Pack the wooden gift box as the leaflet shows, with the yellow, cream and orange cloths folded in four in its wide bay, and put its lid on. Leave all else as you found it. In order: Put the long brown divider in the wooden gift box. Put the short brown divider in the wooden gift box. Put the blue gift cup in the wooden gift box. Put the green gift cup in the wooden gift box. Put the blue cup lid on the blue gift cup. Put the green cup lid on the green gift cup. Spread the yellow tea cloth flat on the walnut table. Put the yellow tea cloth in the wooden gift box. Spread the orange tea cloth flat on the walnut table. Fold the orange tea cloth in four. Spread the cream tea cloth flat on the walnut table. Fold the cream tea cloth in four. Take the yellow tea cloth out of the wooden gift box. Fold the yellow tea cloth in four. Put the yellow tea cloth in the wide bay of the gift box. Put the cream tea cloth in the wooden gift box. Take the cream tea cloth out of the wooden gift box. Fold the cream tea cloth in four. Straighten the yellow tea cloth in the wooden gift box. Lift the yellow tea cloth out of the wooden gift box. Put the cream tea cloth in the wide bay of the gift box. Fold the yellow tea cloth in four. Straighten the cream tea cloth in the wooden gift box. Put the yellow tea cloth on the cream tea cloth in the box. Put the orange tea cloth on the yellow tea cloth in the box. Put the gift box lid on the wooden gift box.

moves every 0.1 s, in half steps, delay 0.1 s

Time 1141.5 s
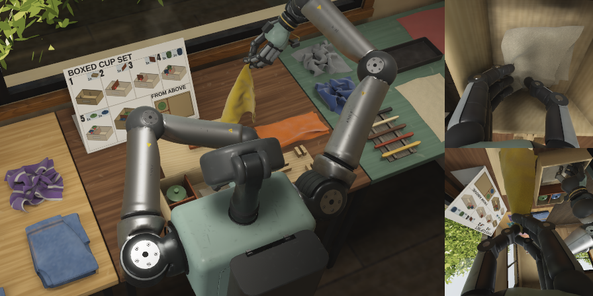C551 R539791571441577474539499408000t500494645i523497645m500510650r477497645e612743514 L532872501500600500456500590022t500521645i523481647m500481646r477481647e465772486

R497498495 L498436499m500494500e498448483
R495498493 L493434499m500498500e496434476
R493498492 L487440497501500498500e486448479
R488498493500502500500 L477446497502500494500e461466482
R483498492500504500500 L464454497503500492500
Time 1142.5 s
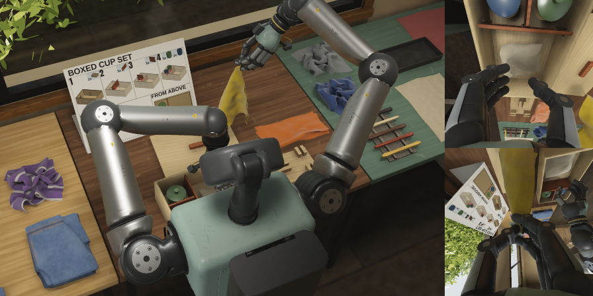C551 R531791569441577477534498406000t500494645i523497645m500510650r477497645e613745515 L515848502512599506456500590032t500526645i523476647m500476647r477476647e442757475

R476498489500506500500 L437474496506500487500
R476498489501506498500 L438474497507500488500
R476496489501506498500 L438474494507500488500
R474496487 L437474493506500487500
R474498487500506500500 L435474495506500487500
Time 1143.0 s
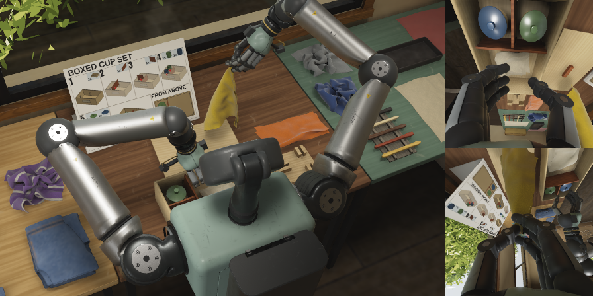C551 R524791566441578481529498404000t500494645i523497645m500510650r477497645e614747517 L497840501525596512456500590032t500526645i523476647m500476647r477476647e413760457

R471498488501508498500 L436476498507500485500
R468498485501508498500 L436482500508500483500
R462498483501508498500 L435488502508500483500
R456500481500510497500 L432494505509500482500
R451500479500514497500 L431500507512500479500
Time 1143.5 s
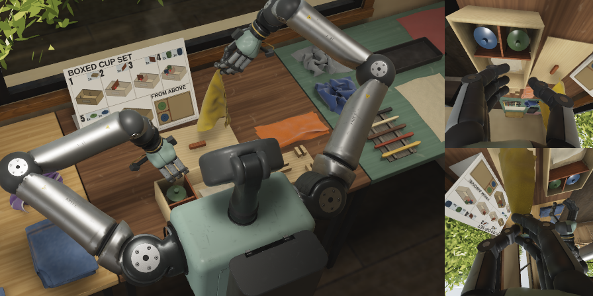C551 R515791563441579486521498402000t500494645i523497645m500510650r477497645e612749518 L479836502540589519456500590032t500526645i523476647m500476647r477476647e395769436

R446500478501514498500 L431502507511500476500
R445500477501514498500 L430504508510500477500
R447500476500514497500 L433504508512502479500
R449500478500514497500 L434504509513502477500
R448500479501514498500 L434504509511500476500
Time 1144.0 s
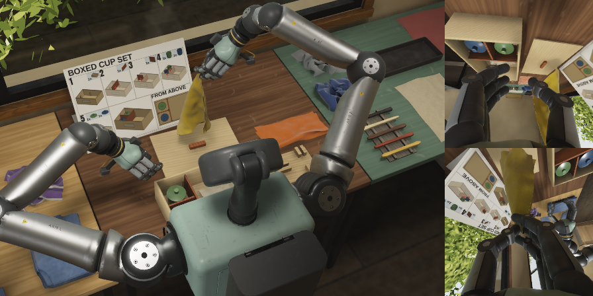C551 R500792558442581494507498400000t500494645i523497645m500510650r477497645e606748521 L461837505559576528457500590032t500526645i523476647m500476647r477476647e386782415

R446500478501514498500 L433504511510500477500
R449498478501514498500 L434504509512500479500
R451500479500514497500 L435506508510500477500
R449502478500514497500 L438506507511500476500
R447502476500516497500 L441508507511500476500
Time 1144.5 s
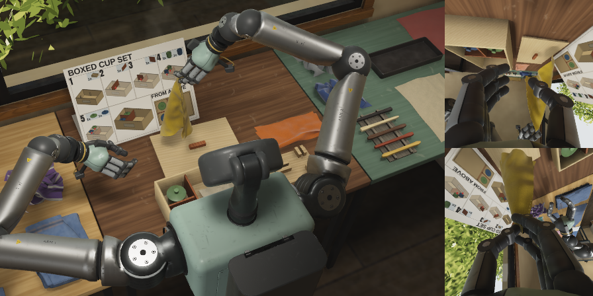C551 R484792552444583502494498400000t500494645i523497645m500510650r477497645e595746523 L443838508575557534458501591032t500526645i523476647m500476647r477476647e385790404

R449502475500516497500 L446512503511500476500
R451502474501514498500 L453512501512500479500
R460502476501512498500 L463512499510500480500
R469500481500510497500e461486492 L473510499508500483500
R474500485498510499500 L480508500507500488500e498508503
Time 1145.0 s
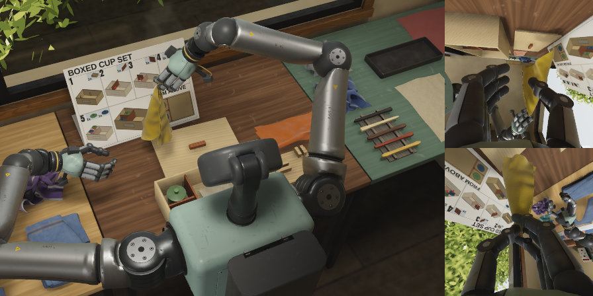C551 R471793547447584509481498402000t500494645i523497645m500510650r477497645e583742522 L431841509584538539458501591032t500526645i523476647m500476647r477476647e385796401

R481500488500508500500 L486504499506500489500
R487500490500504500500 L488502499503500492500
L496502499502500497500
hold
L504498498
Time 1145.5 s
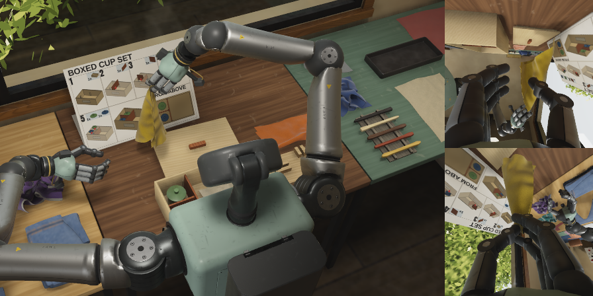C551 R468793545448585511477498403000t500494645i523497645m500510650r477497645e579741521 L428842509586531539458500591032t500526645i523476647m500476647r477476647e385797401

hold
hold
hold
R503500500 L504498501
R504500501
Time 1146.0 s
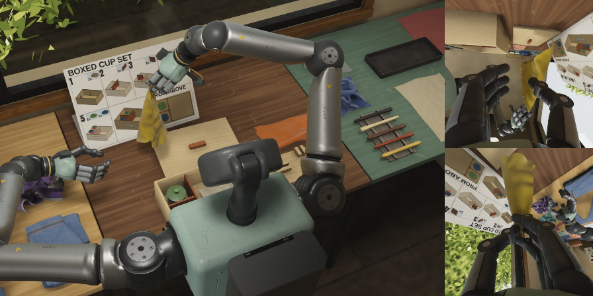C551 R468793545448585511477498403000t500494645i523497645m500510650r477497645e579741521 L428842509586531540458500591032t500526645i523476647m500476647r477476647e385797401

hold
R506498499
hold
hold
hold
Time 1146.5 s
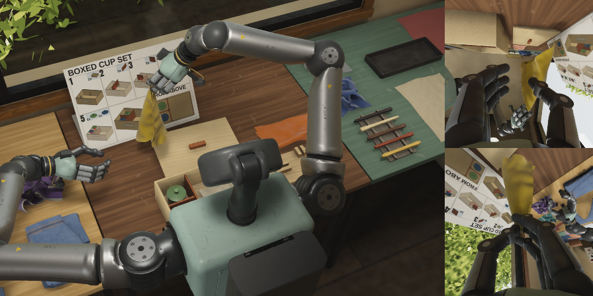C551 R468794545448585511477498403000t500494645i523497645m500510650r477497645e580741522 L428842509586531540458500591032t500526645i523476647m500476647r477476647e385797401

L503498500
hold
hold
hold
hold
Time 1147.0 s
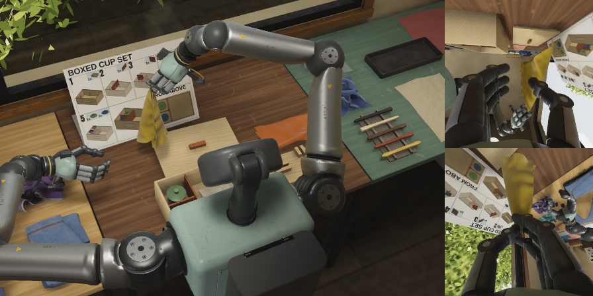C551 R468794545448585511477498403000t500494645i523497645m500510650r477497645e580741522 L428842509586531540458500591032t500526645i523476647m500476647r477476647e385797401

hold
hold
hold
hold
hold
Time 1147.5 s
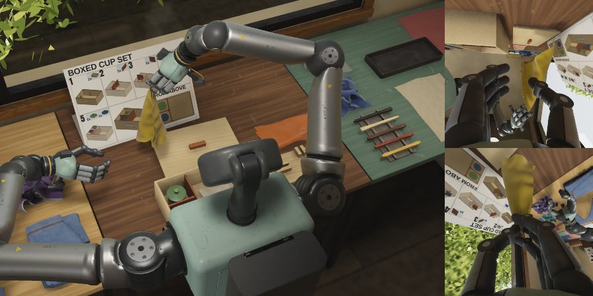C551 R468794545448585511477498403000t500494645i523497645m500510650r477497645e580741522 L428842509586531540458500591032t500526645i523476647m500476647r477476647e385797401

hold
hold
hold
hold
hold
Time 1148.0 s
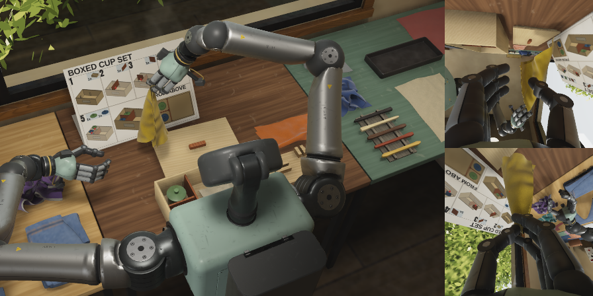C551 R468794545448585511477498403000t500494645i523497645m500510650r477497645e580741522 L428842509586531540458500591032t500526645i523476647m500476647r477476647e385797401

hold
hold
hold
hold
hold
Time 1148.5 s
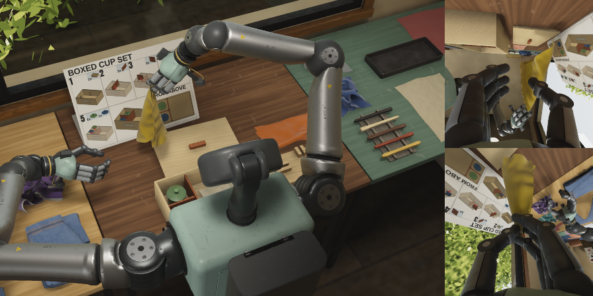C551 R468794545448585511477498403000t500494645i523497645m500510650r477497645e580741522 L428842509586531540458500591032t500526645i523476647m500476647r477476647e385797401

hold
hold
R502498497498504499500
R504498495497506495500
R503498492495506493500
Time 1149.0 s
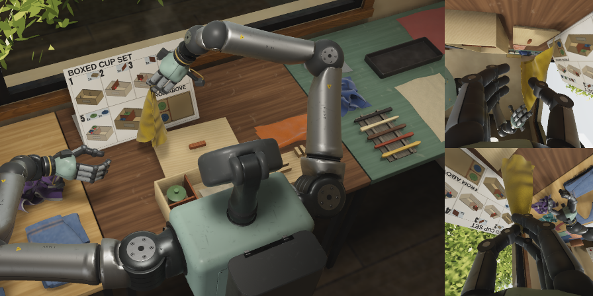C551 R468794545450586510475497403000t500494645i523497645m500510650r477497645e578741521 L428842509586531540458500591032t500526645i523476647m500476647r477476647e385797401

R503500492493508492500
R505500491492512491500
R506500489489514489500
R506500489489516489500
R503500490490516487500
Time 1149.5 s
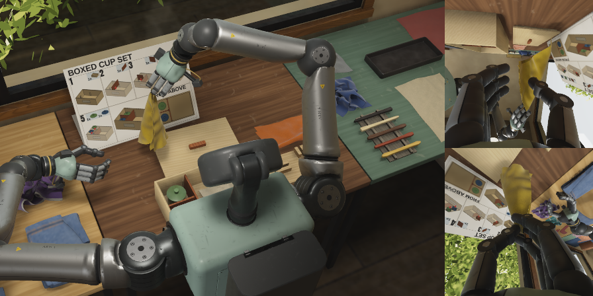C551 R469794542459591508463491407000t500494645i523497645m500510650r477497645e572738519 L428842509586531540458500591032t500526645i523476647m500476647r477476647e385797401

R504500488488514486500
R504500488488514486500
R504502488489514489500e463486479
R504502488489514489500e465480473
R506500489490514487500e464480472
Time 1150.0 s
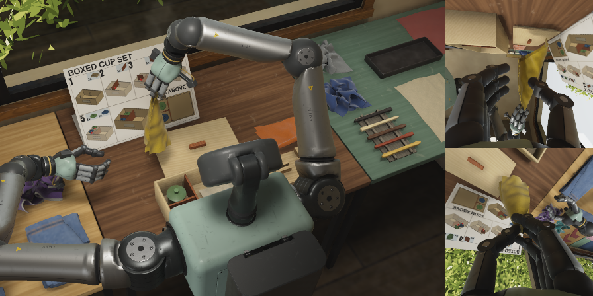C551 R469795539471596502450487414000t500494645i523497645m500510650r477497645e562734513 L428842509586531540458500591032t500526645i523476647m500476647r477476647e385797401

R504500488490516487500e461484472
R504500488489516489500e460490473
R506502489487514487500e459492475
R506502489487514487500e457492474
R503502490490514487500e457496474
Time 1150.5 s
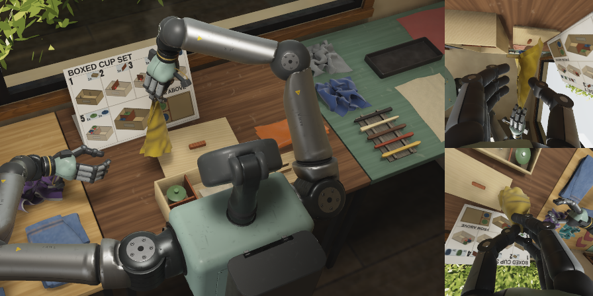C551 R470795537483598495437485424000t500494645i523497645m500510650r477497645e553731506 L428842509586531540458500591032t500526645i523476647m500476647r477476647e385797401

R506502489490514487500e455500473
R506500489489514489500e457500471
R505502491490514490500e460502476
R505502491490512490500
R506500492492510491500
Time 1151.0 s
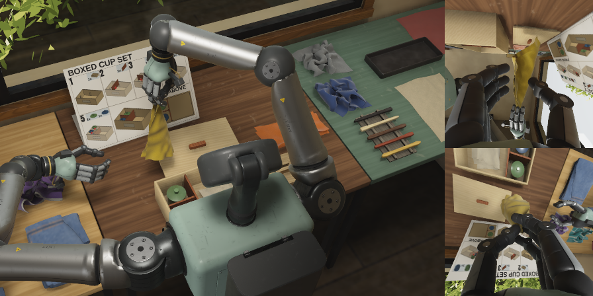C551 R471796534492599486426485435000t500494645i523497645m500510650r477497645e543730499 L428842509586531540458500591032t500526645i523476647m500476647r477476647e385797401

R505500494495508493500
R504500495497506495500
R504500495497504498500
hold
hold
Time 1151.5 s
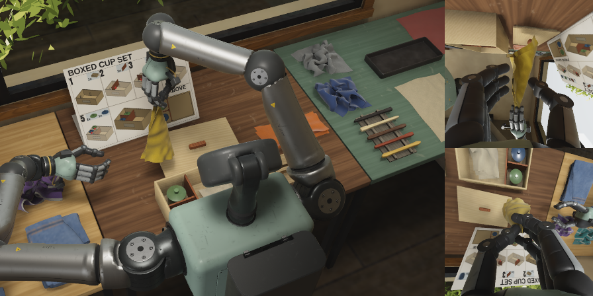C551 R471796533495598483422486439000t500494645i523497645m500510650r477497645e539731497 L428842509586531540458500591032t500526645i523476647m500476647r477476647e385797401

hold
hold
hold
hold
hold
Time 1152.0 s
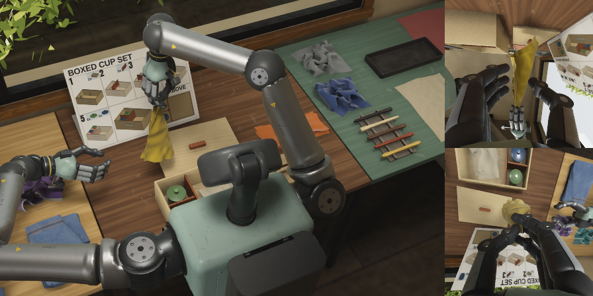C551 R471796533495598483422486439000t500494645i523497645m500510650r477497645e539731497 L428842509586531540458500591032t500526645i523476647m500476647r477476647e385797401

hold
hold
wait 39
R504498498499500502500
R504498498496500505500
R504500498494500508500
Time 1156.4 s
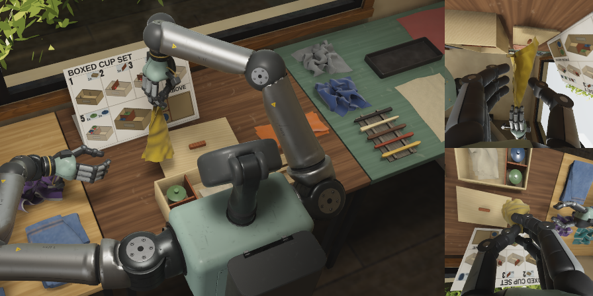C551 R471796533494598482422484439000t500494645i523497645m500510650r477497645e540731498 L428842509586531540458500591032t500526645i523476647m500476647r477476647e385797401

R504500498490500510500
R503498500487500513500
R501498498488498516500
R502498497488498516500
R504498498488500516500
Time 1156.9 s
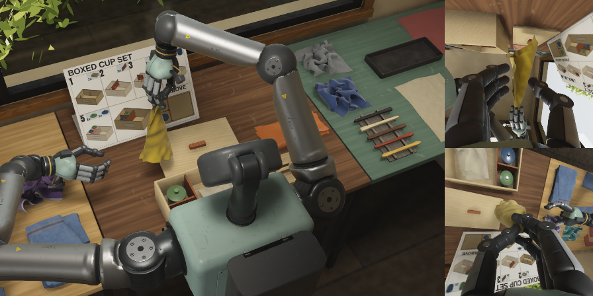C551 R470796533483594471426468441000t500494645i523497645m500510650r477497645e549734508 L428842509586531540458500591032t500526645i523476647m500476647r477476647e385797401

R503498500485500516500
R501500498485500516500
R501500498488500516500
R501498498488498516500
R504498498485498516500
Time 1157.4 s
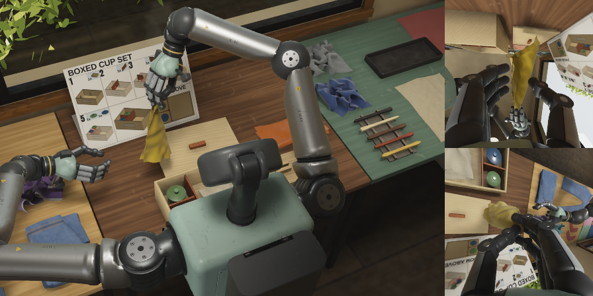C551 R470796533470586460432451446000t500494645i523497645m500510650r477497645e558741519 L428842509586531540458500591032t500526645i523476647m500476647r477476647e385797401

R502500497485500516500
R501500498488500516500
R503500500490500513500
R504498498493500509500
R502498497493500509500
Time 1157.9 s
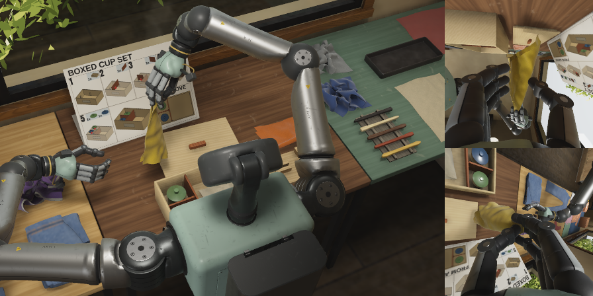C551 R469796532460577451439437452000t500494645i523497645m500510650r477497645e566749526 L428842509586531540458500591032t500526645i523476647m500476647r477476647e385797401

R502498497494498508500
R503500500
R501498498499500502500
hold
hold
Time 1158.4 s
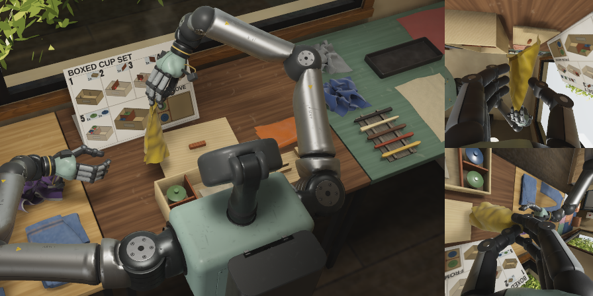C551 R469796532457574448442434453000t500495645i523497645m500510650r477497645e568752528 L428842509586531540458500591032t500526645i523476647m500476647r477476647e385797401

hold
hold
hold
hold
hold
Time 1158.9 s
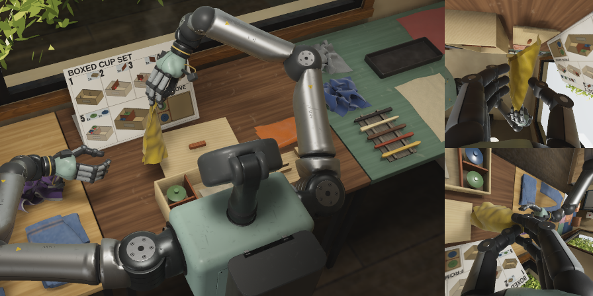C551 R469796532457574448442434453000t500495645i523497645m500510650r477497645e568752528 L428842509586531540458500591032t500526645i523476647m500476647r477476647e385797401

hold
hold
hold
hold
hold
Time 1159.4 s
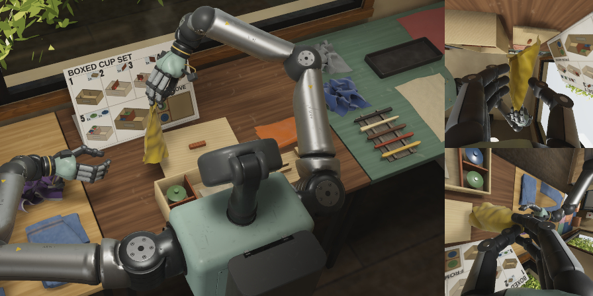C551 R469796532457574448442434453000t500495645i523497645m500510650r477497645e568752528 L428842509586531540458500591032t500526645i523476647m500476647r477476647e385797401

hold
hold
hold
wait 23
Re502492497
Re509484492
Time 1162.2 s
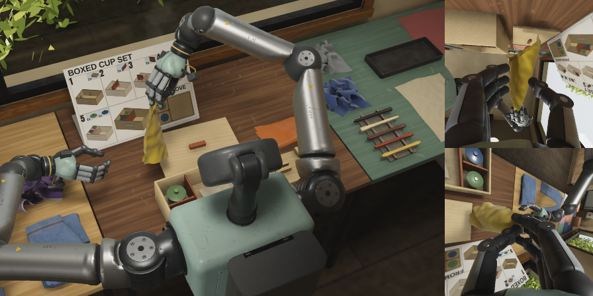C551 R469796532457574448442434453000t500495645i523497645m500510650r477497645e568751527 L428842509586531540458500591032t500526645i523476647m500476647r477476647e385797401

Re510482490
Re510484490
Re509484492
Re507484491
Re505486491
